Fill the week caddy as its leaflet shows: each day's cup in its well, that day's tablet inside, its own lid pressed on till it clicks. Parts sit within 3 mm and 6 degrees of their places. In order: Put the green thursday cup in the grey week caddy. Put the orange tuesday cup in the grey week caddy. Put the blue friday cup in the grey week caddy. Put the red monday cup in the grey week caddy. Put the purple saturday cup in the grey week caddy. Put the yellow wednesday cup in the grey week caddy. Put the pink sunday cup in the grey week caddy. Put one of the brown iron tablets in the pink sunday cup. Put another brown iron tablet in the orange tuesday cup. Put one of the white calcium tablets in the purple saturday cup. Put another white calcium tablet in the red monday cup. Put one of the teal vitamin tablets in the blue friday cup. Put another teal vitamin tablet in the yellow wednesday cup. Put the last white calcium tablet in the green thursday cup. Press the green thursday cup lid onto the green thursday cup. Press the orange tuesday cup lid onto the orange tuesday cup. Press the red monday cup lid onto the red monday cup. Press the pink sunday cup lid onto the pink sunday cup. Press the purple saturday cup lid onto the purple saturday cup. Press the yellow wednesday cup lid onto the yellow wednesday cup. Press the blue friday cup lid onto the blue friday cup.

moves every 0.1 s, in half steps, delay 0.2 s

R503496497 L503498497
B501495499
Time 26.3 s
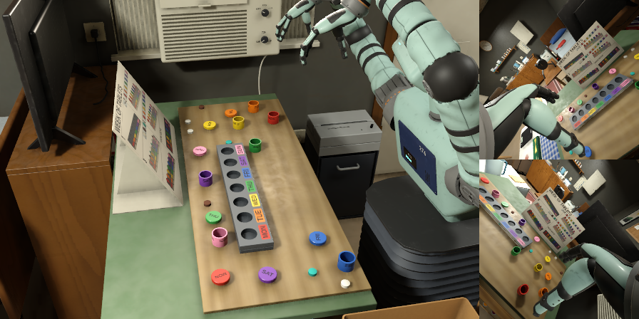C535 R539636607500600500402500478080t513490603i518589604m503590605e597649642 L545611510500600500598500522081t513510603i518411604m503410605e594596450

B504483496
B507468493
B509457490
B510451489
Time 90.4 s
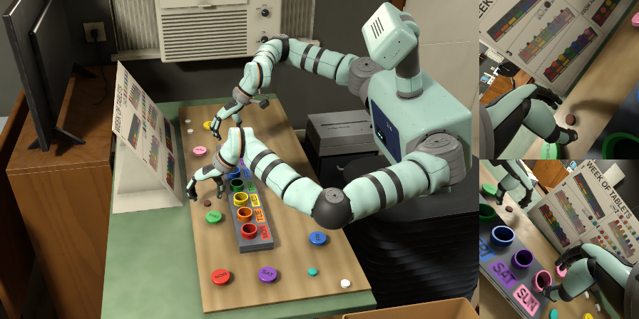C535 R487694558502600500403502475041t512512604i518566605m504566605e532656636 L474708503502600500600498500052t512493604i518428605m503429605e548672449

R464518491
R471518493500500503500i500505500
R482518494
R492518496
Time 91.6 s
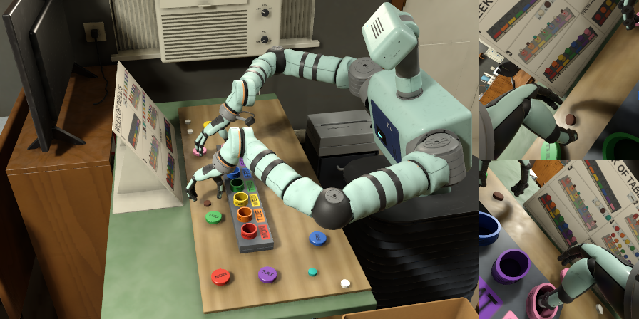C535 R477707556500600500403500475070t512498604i518581605m504580605e529665631 L474708503502600500600498500052t512493604i518428605m503429605e548672449

R500500503
R501496502t500501501
R501492502
R503480500
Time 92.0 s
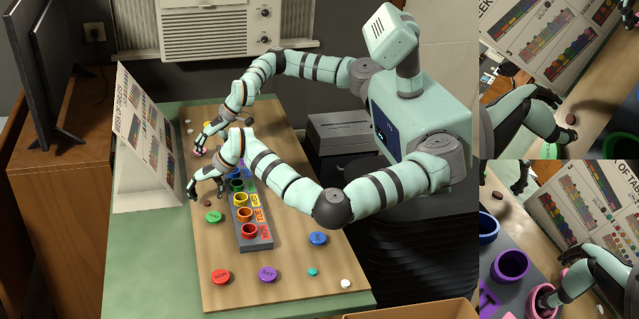C535 R476707556501600500403501475071t513497604i518581605m504580605e529665631 L474708503502600500600498500052t512493604i518428605m503429605e548672449

R503466500
R503456500
R503454500
R502462499
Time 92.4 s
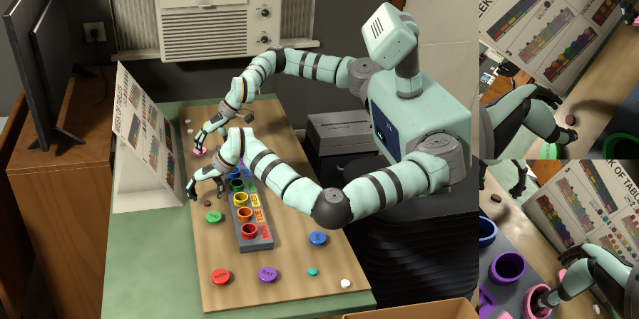C535 R476703557500600500403500475070t513498605i518581605m504580605e529663631 L474708503502600500600498500052t512493604i518428605m503429605e548672449

R502474499
R502486499
R503492500
hold
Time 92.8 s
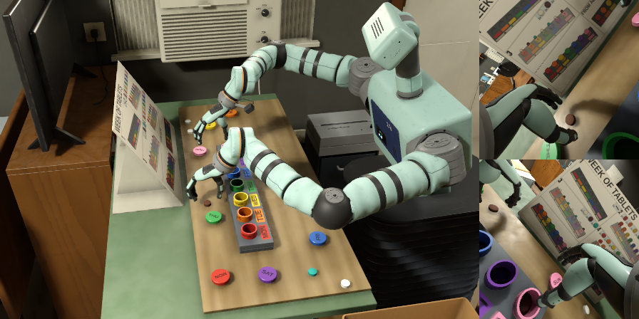C535 R476696557500600500403500475070t513498605i518581605m504580605e529660631 L474708503502600500600498500052t512493604i518428605m503429605e548672449

hold
R491498523t500501499i500495500m500497500 L503516500t500496500i500503500m500502500
R478498552t500506499i500490500m500491500 L503532500t500491500i500509500m500508500
R469500572t500510499i500486500m500488500 L501524502t500487500i500512500m500512500
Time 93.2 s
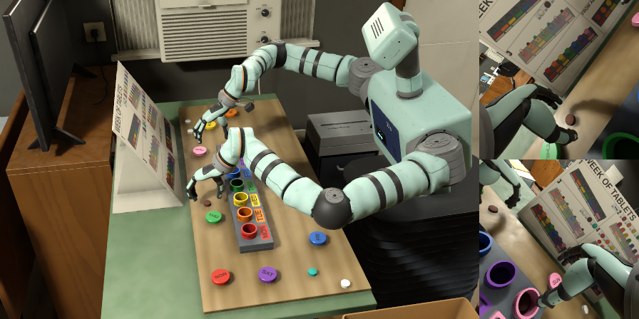C535 R476695557500600500403500475070t513498605i518581605m504580605e529659631 L474708503502600500600498500052t512493604i518428605m503429605e548672449

R464498585t500512500i500488500m500488500 L501510502t500488500i500512500m500512500
R462498589t500507500i500494500m500495500 L503504500t500490500i500512500m500511500
R462500589t500505500i500496500m500495500 Lt500490500i500513500m500511500
R461500587502500499500t500504500 Lt501500500i500503499m501500500
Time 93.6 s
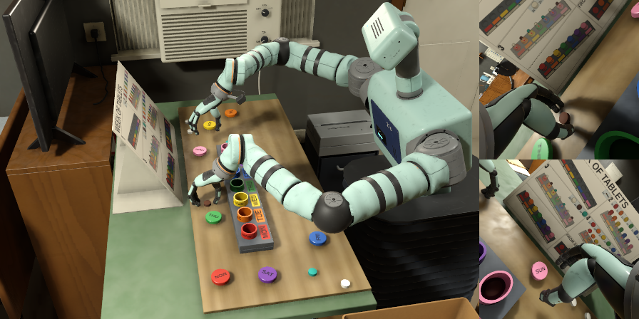C535 R468696574500600500403500475045t513509604i518566605m504567605e535660641 L474712503501600500600499500028t512480604i518438606m503441605e548675449

R461500587t500504500i500499500 Lt501495499i499506499m501502500
R462500589i500497500 Lt501492498i499507498m500502499
R463502587t500501500i500500501 Lt501490497i499508498m500505499
R464518579500500500500t500501500 Lt500493498
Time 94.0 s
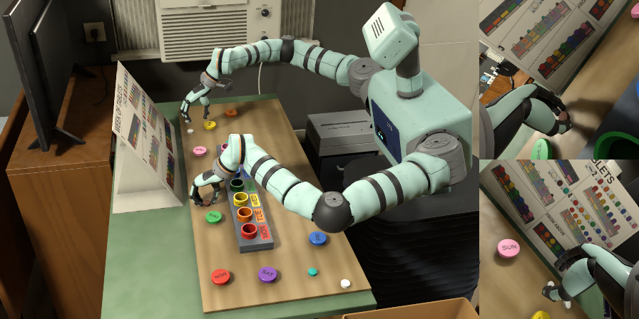C535 R459697594501600500403501474038t513513604i518564605m504564605e539662647 L474713504501600500600499500018t513475604i518444605m504446605e548675449

R470536567i500501500 Lm500505499
R482544541 Li500504499m500504499
R494542518
R501524504
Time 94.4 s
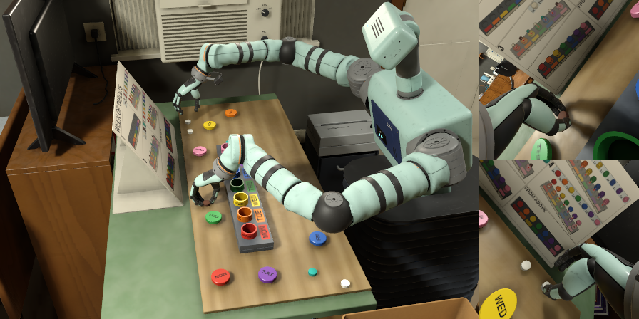C535 R452701609502600500403502474037t513514604i518564606m504564605e540664648 L474713503501600500600499499014t513473604i517447604m503446605e548675449

R502506499 L505498496
L505478496
L506450498
L518428488t499496499i500501500
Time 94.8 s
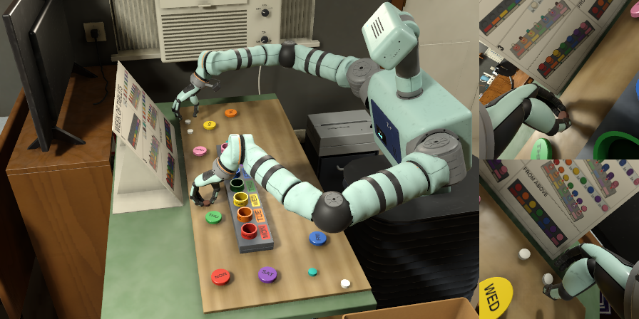C535 R451708612502600500403502474037t513515604i518564605m504564605e540667648 L474713503502600500600498499014t513473604i518447605m503447605e548675449

L535424473
L558446457i500502500
L574470442t499494499
R503496497 L579488435t499493498i500503499m501504499
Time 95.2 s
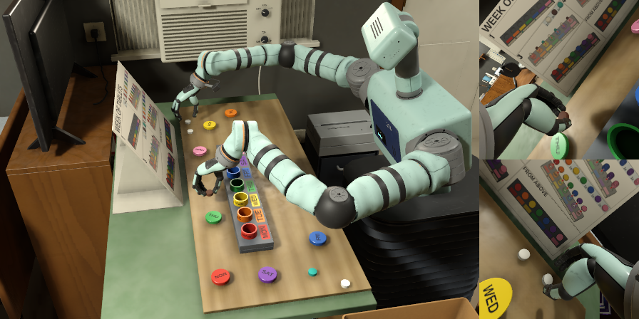C535 R451708612501600500403501474037t513515604i518564605m504564605e540667648 L479698500501600500600499499014t513473604i518447605m503446605e552667441

L577498439i500503499
L564506452t500492498i500504499m500506498
L546512465
L526512481
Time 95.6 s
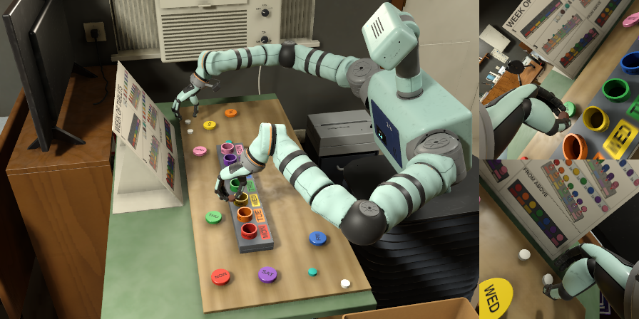C535 R451708612501600500403501474037t513515604i518564605m504564605e540667648 L494697488501600500600499500014t512473604i518448605m504446605e562666429

L511508494t500493498i500502499
L502506499t500495499i500501500m501505499
L502504499
Lm501505498
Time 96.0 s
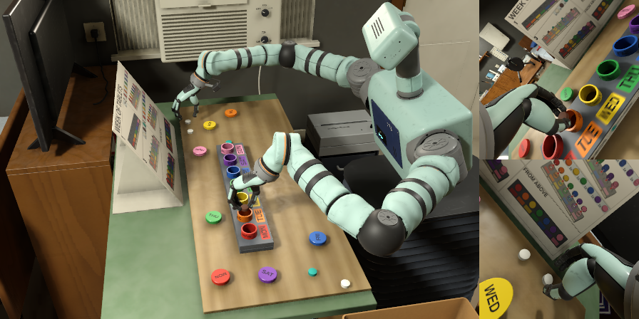C535 R451708612501600500403501474037t513515604i518564605m504564605e540667648 L500699483502600500600498499013t513473604i518448605m503447605e567666424

L503498500t500494498
L503498500
hold
hold
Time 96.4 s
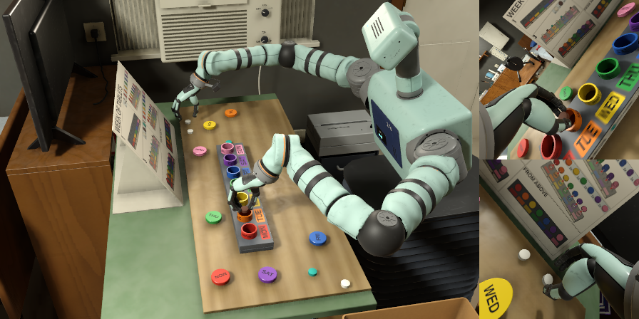C535 R451708612501600500403501474037t513515604i518564605m504564605e540667648 L500700483502600500600498500014t513474604i518448605m504447606e567666424

hold
hold
L503502500
L504506499
hold
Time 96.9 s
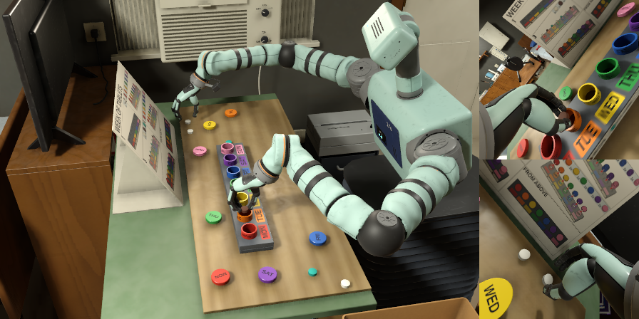C535 R451708612501600500403501474037t513515604i518564605m504564605e540667648 L500700483502600500600498500014t513474604i518448605m504447605e567666424

L502500499
L502498499
hold
Lt500496499m500503499
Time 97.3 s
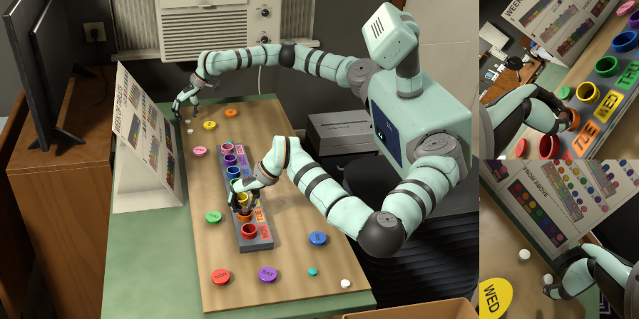C535 R451708612501600500403501474037t513515604i518564605m504564605e540667648 L500702483502600500600498500014t513474604i518448605m504447605e568667424

Lt500499500i500501500m500501500
Lt500501500i500499500m500499500
Lt500501500i500498500m500499500
Lt500502500i500497500m500498500
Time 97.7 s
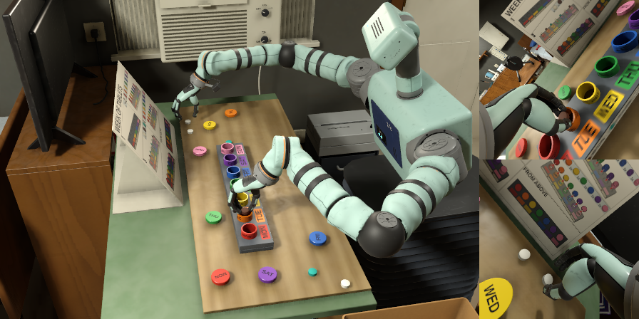C535 R451708612501600500403501474037t513515604i518564605m504564605e540667648 L500702483502600500600498500015t513475604i518448605m503446606e568667424

L503492500t500502500i500497500m500497500
L503484500t500506500i500493500m500493500
L502476499t500511500i500489500m500489500
L502470499t500510500i500490500
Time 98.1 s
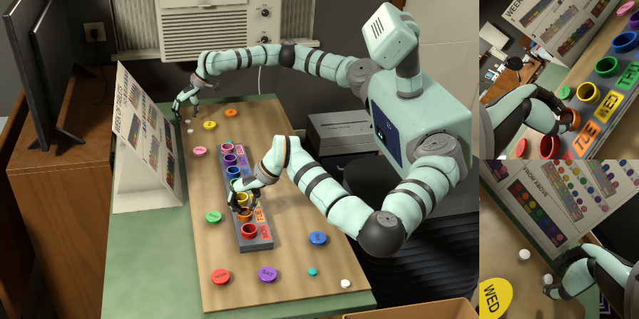C535 R451708612501600500403501474037t513515604i518564605m504564605e540667648 L500701483502600500600498500020t513477604i518445605m503444606e568667424

L503470500t500507500
L503474500
L503484500
Lt500501500
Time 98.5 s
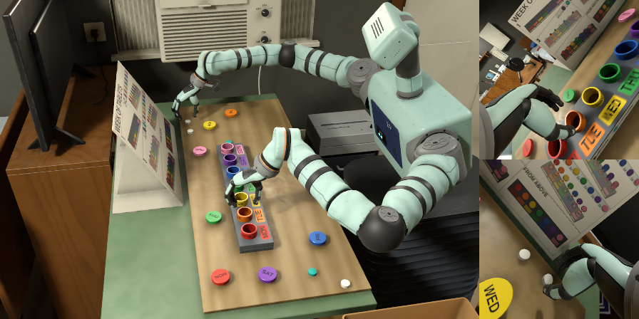C535 R451708612501600500403501474037t513515604i518564605m504564605e540667648 L500695483502600500600498500040t513487604i518434605m503434606e567664424

L502496499
hold
L502498499t500502500i500498500m500498499
L490500498t500508500i500492500m500492499
L476504496500500503500t500513500i500487500m500487500
L468512496t500512500i499488500m500488500
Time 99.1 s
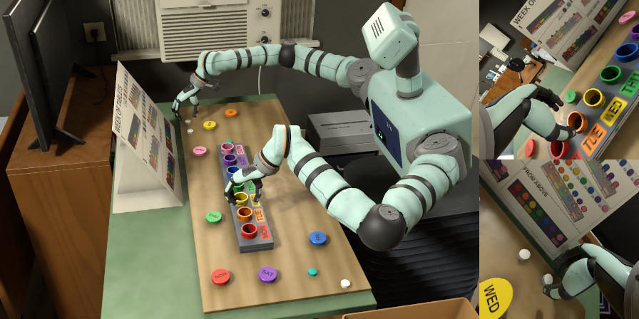C535 R451708612501600500403501474037t513515604i518564605m504564605e540667648 L500694483502600500600498500042t513488604i518434605m503433606e567663424

L466520494500500503500
L473520496
L482516497i500499500
L493518498
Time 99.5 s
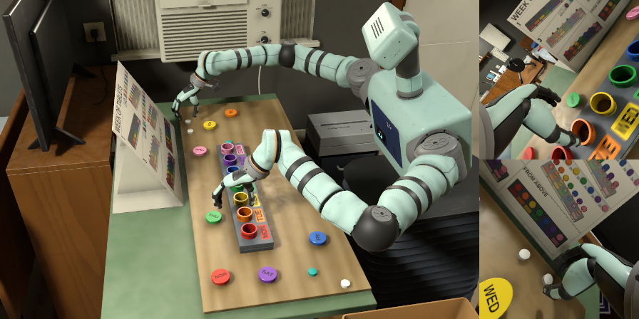C535 R451708612501600500403501474037t513515604i518564605m504564605e540667648 L492698482501600500600499500069t512501605i517420605m503420605e564667427

L502520499
L503522500
L503522500
L502518499
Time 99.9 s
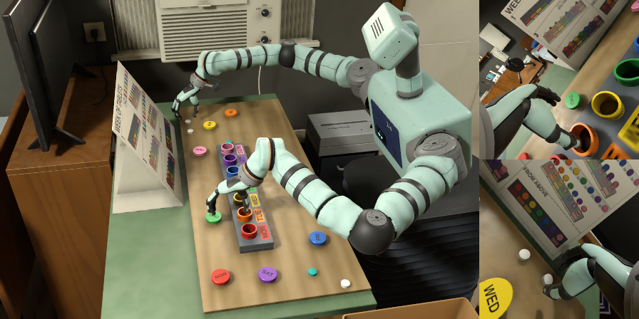C535 R451708612501600500403501474037t513515604i518564605m504564605e540667648 L490703482500600500600500500070t512502604i518419605m503419605e564670427

L502512499
L500506503
L497500505
L497500505
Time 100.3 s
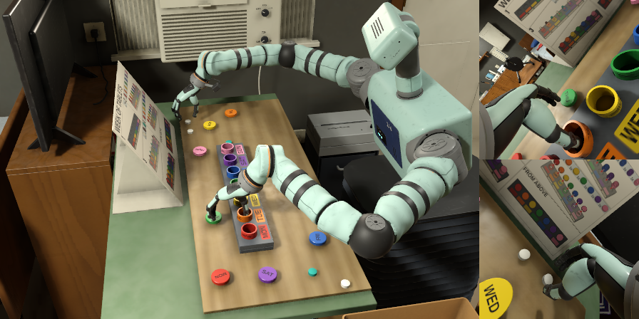C535 R451708612501600500403501474037t513515604i518564605m504564605e540667648 L490707482500600500600500500070t512502604i518419605m503419605e564672427

L495500504t501499500
L498496501
L500492500t502497501
L502478499
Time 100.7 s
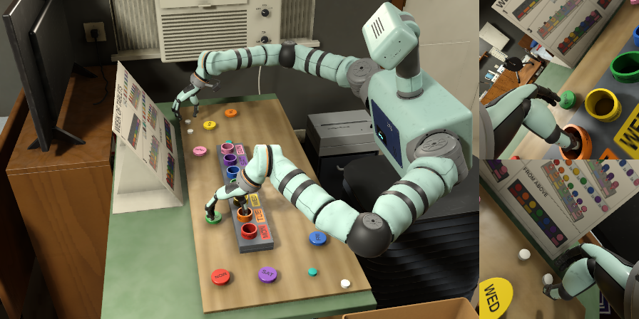C535 R451708612501600500403501474037t513515604i518564605m504564605e540667648 L489707483501600500600499499072t512504604i518419605m503419605e563672428

L503466500t501499500
L503458500
L504454499t499501500
L504462499
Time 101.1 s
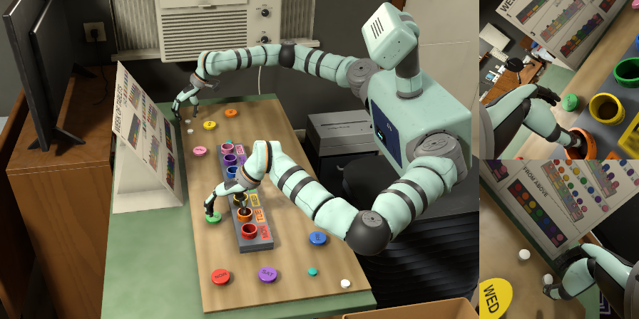C535 R451708612501600500403501474037t513515604i518564605m504564605e540667648 L488703483500600500600500499069t513501605i518419605m503419605e562670428

L502474499
L502486499
hold
hold
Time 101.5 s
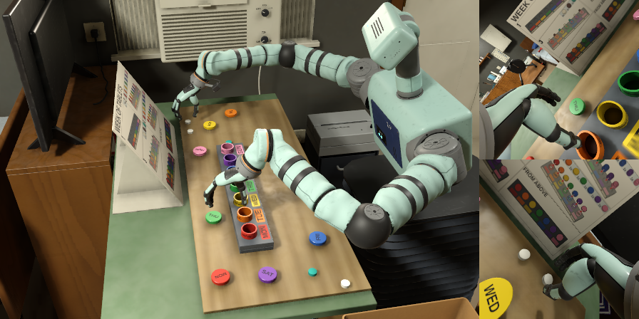C535 R451708612501600500403501474037t513515604i518564605m504564605e540667648 L489696483500600500600500499071t513502605i518419605m503419605e562666429

R503514500t500502500i500497500m500497500 L524496482t500498500i500503500m500503500
R503530500t500508500i500492500m500492500 L549498465500502500500t500493500i500508500m500509500
R505524496t500512500i500488500m500488500 L567498449t500489500i500512500m500512500
R505512496t500511500i500489500m500489500 L578498441500504500500t500490500i500512500m500512500
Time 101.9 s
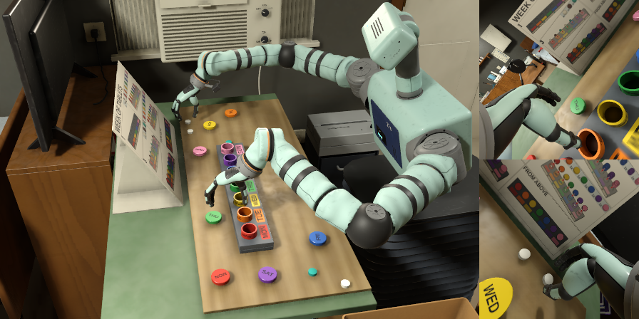C535 R450709612501600500403501474036t513515604i518563605m504563605e540668648 L491695482500600500600500499070t512502605i518420605m503420605e564665427

R504504499t500506500i500494500m500495500 L581500438t500490500i500506500m500505500
Rt500498500m500499500 L581500438500502497500t500493500i500505500m500505500
Rt500502499i500498499m500498499 L581498441500502497500t500498500
Rt500507497i499495498m500497498 L581498441500504497500t500501500i500501500m500501500
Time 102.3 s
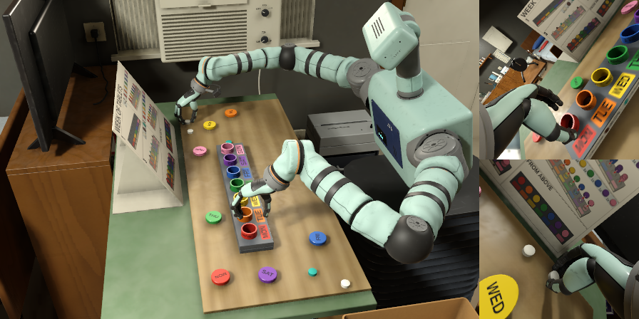C535 R451712612501600500403501475015t513525605i518553606m504553606e540669648 L506696470499600500600501497045t513491605i517433605m503433605e581663415

Rt500509497 L582500440t500497500i500503500m500502500
Rt500508498i499495499m500496499 L582498440500502497500t500498500i500501500m500501500
Ri500495499 L582496440500504497500t500497500i500503500
R503498503 L582498440t500499500i500499500
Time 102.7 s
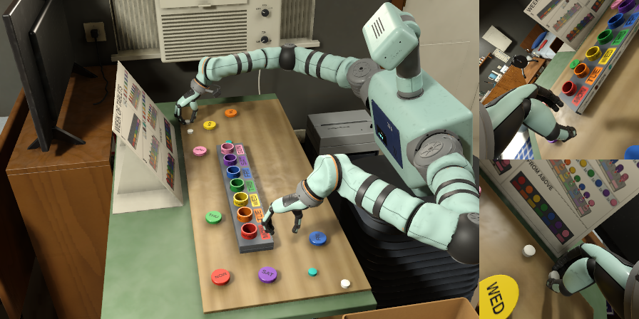C535 R451713611501600500403501474014t513526604i517552605m504553605e540670648 L526696455500600500600500495039t513487605i517436605m503435605e612648408

R503476500 L582498440i500499500e603414552
R505448496 L580502439500504500500i500499500
R513428479500498500500 L575518443
R525424458e496462495 L567536449500502497500
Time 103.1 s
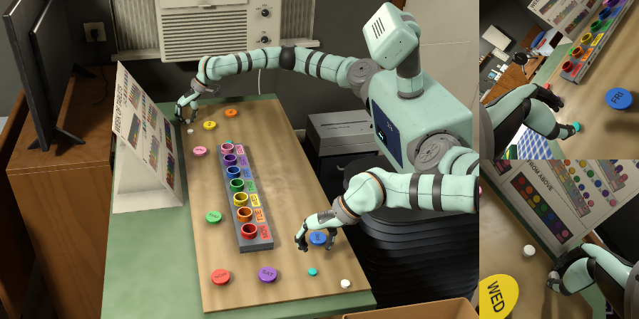C535 R451711612501600500403501474013t513526604i518551605m503552605e540669648 L542697443501600500600499493037t513485605i517436605m503436605e632632416

R537446435502498499500 L543546467500502497500
R546472418502496499500 L520546483
R548490414 L508528494
R551496414499498498500
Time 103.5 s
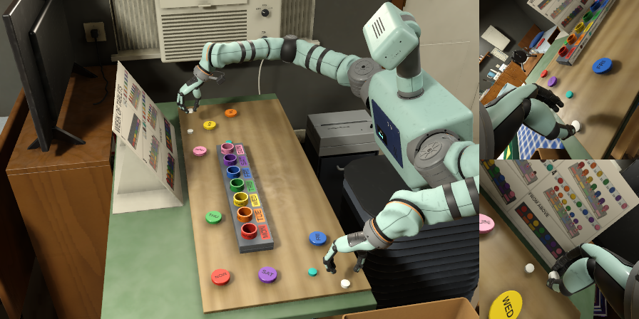C535 R456697603501600501404501473013t513526604i518551605m503552605e540662648 L555704433501600500600499491037t513485605i517436605m503436605e643626423

R553498414499496498500
R552498413
R551496411499496498500
R551498411
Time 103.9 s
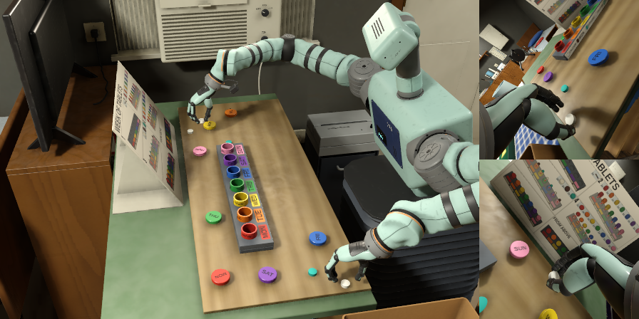C535 R467696583502600501404502471013t513526604i518551605m503552605e538660645 L556708433501600500600499491037t513485605i517436605m503436605e642627423

R551498414500498500500
R551496414500496500500
R551498414
R549500418499496498500
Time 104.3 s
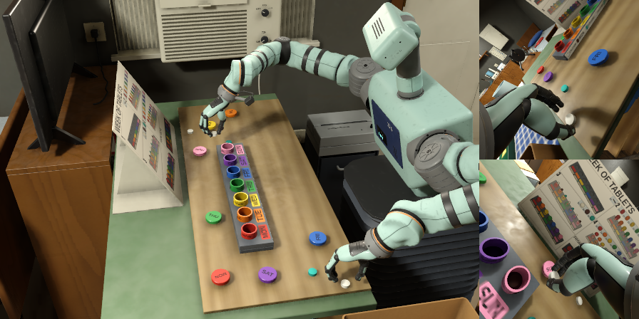C535 R478696564502600501405502469013t513526604i518551605m503552605e532660638 L556708432501600500600499491037t513485605i517436605m503436605e642627423

R539504434
R529510453
R516510476 L501496502
R506508495t499505499i500498499
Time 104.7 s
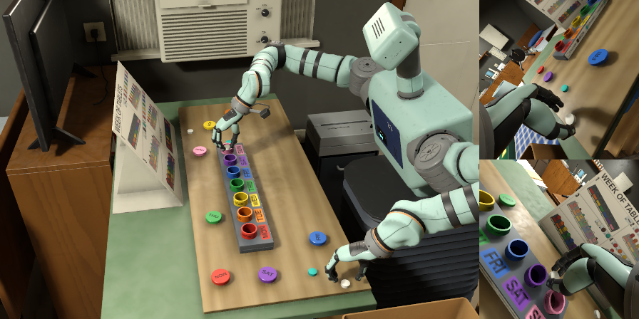C535 R488697546502600501406502467013t513526604i518551605m503552605e527659626 L556708432501600500600499491037t513485605i517436605m503436605e642627423

R503506503
R501502504
R503500503t500505499
R501500502
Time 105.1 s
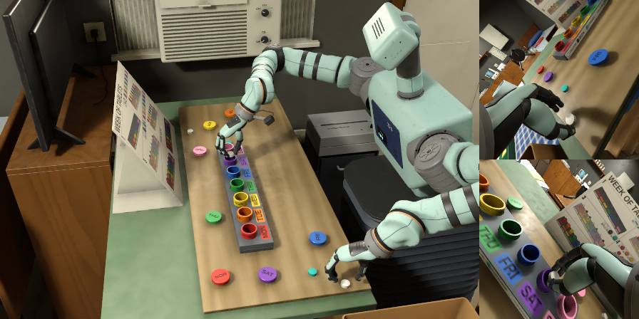C535 R490700543502600501406502467014t512525604i518551605m503552605e525661624 L556708432501600500600499491037t513485605i517436605m503436605e642627423

hold
Rt501507498
R503498503
Ri499497499m500496498
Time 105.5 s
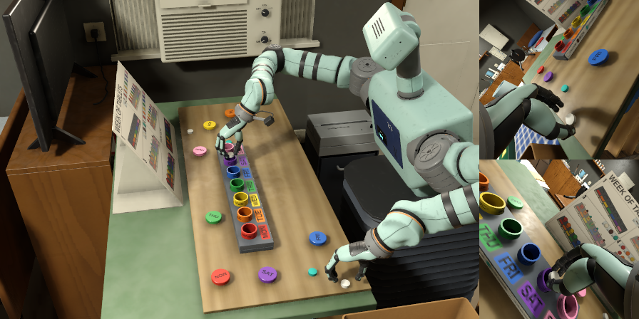C535 R489700543502600501406502467014t512525604i518551605m503552605e525661624 L556708432501600500600499491037t513485605i517436605m503436605e642627423

hold
Rt500507498
hold
hold
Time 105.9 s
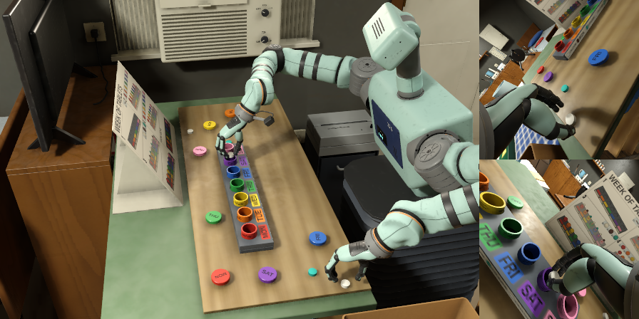C535 R490700543502600501406502467013t513525604i517551605m503552605e525661624 L556708432501600500600499491037t513485605i517436605m503436605e642627423

Ri500496499
hold
Rt499508498 L503496503
R501498504m501495498
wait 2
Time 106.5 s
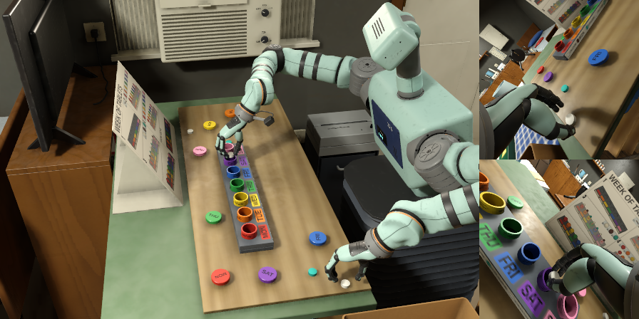C535 R490700543502600501406502467013t513526604i518551605m503552605e525661624 L556708432501600500600499491037t513485605i517436605m503436605e642627423

hold
hold
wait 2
R501500502498500501500
R500504500
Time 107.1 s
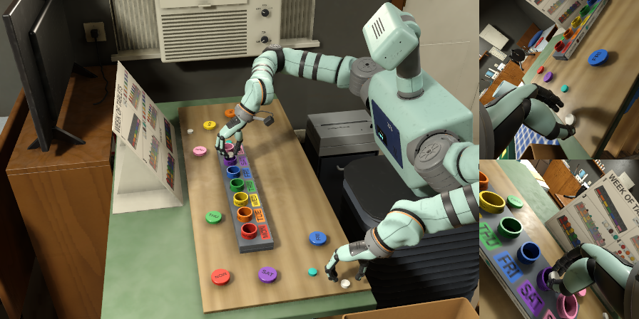C535 R489700543502600501406502467013t512525604i518551605m504552605e526661624 L556708433501600500600499491037t513485605i517436605m503436605e642627423

hold
R501500502
hold
L501496502
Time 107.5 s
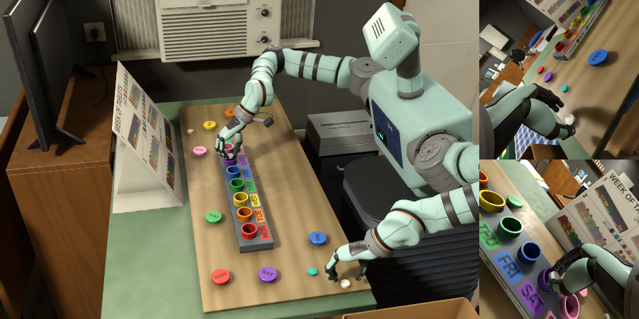C535 R489701543502600500406502467013t512525604i518551605m504552605e526662624 L556708433501600500600499491037t513485605i517436605m503436605e642627423

Rt501507499i500497500m500496499
R501496502500498500500t500502500i500499500m500499500
Rt500499500i500501500m500501500
Rt500499500
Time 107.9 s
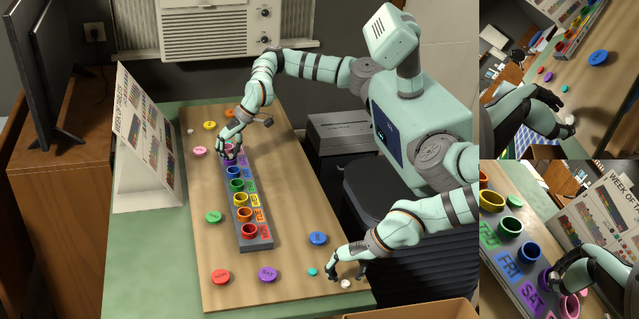C535 R489702543502600500406502466014t513525604i518551605m504552605e526662624 L556708433501600500600499491037t513485605i517436605m503436605e642627423

R503496503t500498500i500502500m500502500
R503492503t500498500i500503500m500503500
R501484502500502500500t500494500i500507500m500507500
R501476502t500489500i500512500m500512500
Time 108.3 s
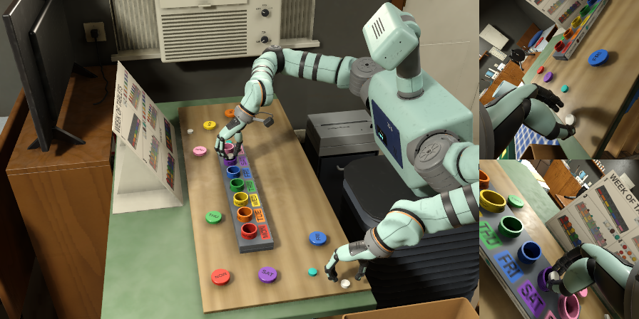C535 R489701543502600500406502466018t512523605i518553605m504554605e526662625 L556708433501600500600499491037t513485605i517436605m503436605e642627423

R503470500i500511500
R503470500
R503474503
R503484503
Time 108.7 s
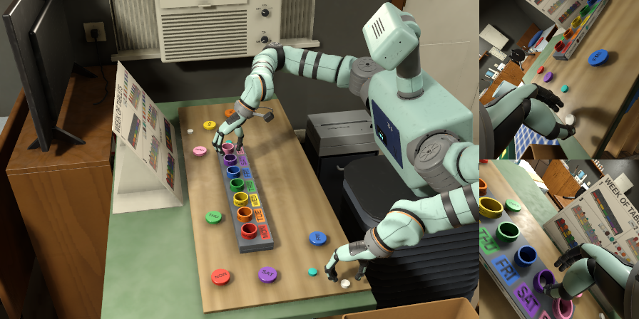C535 R489696543502600501406502467038t512514605i518564605m504565606e526659624 L556708433501600500600499491037t513485605i517436605m503436605e642627423

R501492502i500501500
R501496502
hold
R502498506t500503500i500498500m500498500 L501500502t500496500i500503500m500503500
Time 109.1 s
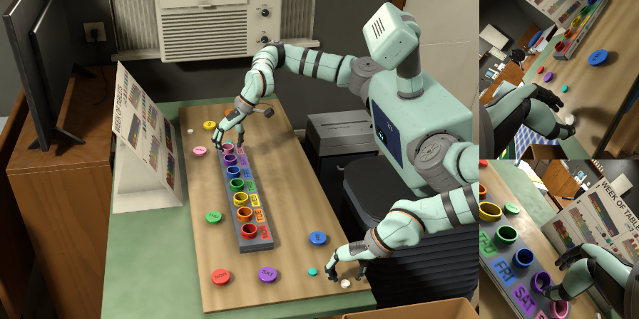C535 R489694543502600501406502467042t512512605i518566605m504566605e526657624 L556708433501600500600499491037t513485605i517436605m503436605e642627423

R500498528t501505500i500497500 L503514503t500490500i500509500m500508500
R498500554500502500500t500502500i500498500 L504528502t500487500i500512500m500512500
R497504575500506500500t500503500i500498500m500498500 L503522503t500491500i500511500m500511500
R497504591500506500500t500499500i500499500m500499500 L503510503t500495498i500503499m500501499
R497506596500506500500i500500501 Lt501491497i500505498m500501499
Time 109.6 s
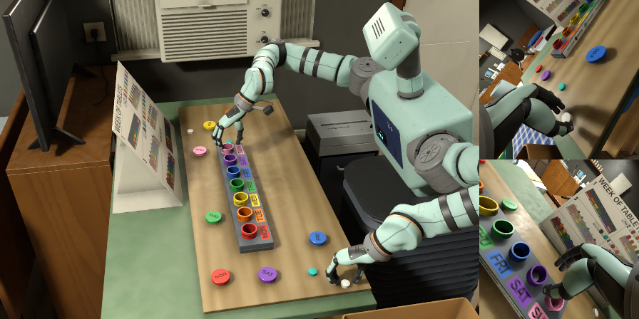C535 R489694549502600500406502467037t513515605i518564605m504565605e528658629 L556712433501600500600499491022t513478605i517443606m503443605e640627421

R496512592500506500500t500499500i500501500m500501500 L503504500t502489497i500505498m500501499
R497528581500506500500 Lm500503499
R498544564502506499500 Lm500503499
R499546537 Lt501492498
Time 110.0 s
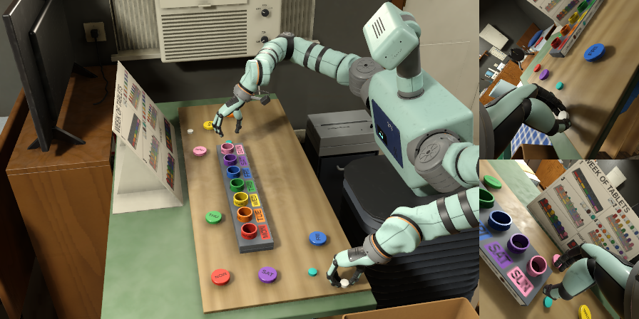C535 R488697569501600500404501472037t513514605i518564606m504564605e538658645 L556713433501600500600499491014t512473604i517447605m503446605e639628421

R500540513
R500522503
L502498499
R502498499 L500472500
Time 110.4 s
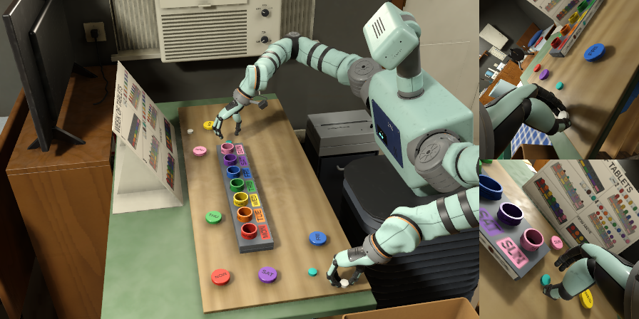C535 R487707578502600500403502474037t513514605i518564605m504564605e543661651 L556713433501600500600499491014t512473604i517447605m503446605e639628421

L494440505500498500500
L475422520t501495498i500504499
L453426537500498500500
L429454549500496500500t501493498i500505499e435538456
